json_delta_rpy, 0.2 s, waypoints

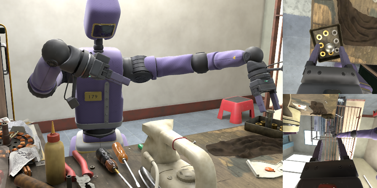R 495 44 191, -14 89 -43, -95 -24 -18, 40. L 427 525 80, 48 13 -87, 25 -97 0, 52. Camera 1248 -45 339, -96 18 -23, 18 98 1

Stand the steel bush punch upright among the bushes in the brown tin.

{"right": {"position": {"x": 0.0, "y": 0.0, "z": -0.1}}, "left": {"position": {"x": -7.1, "y": -2.7, "z": 27.8}}}
